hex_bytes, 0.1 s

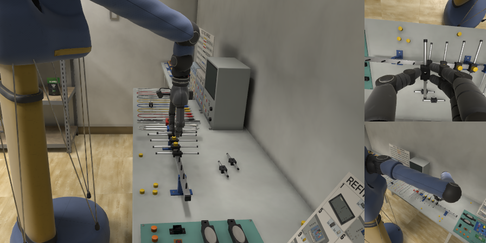R 7 484 1145, -2 100 0, -15 0 99, 18, tips 0 -21 176, 15 19 178, -15 21 177. Base. Camera 676, 2 37 93, 100 -6 0

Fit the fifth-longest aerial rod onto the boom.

7F175F8E3800800800FB1800800800800800800800800800800800800
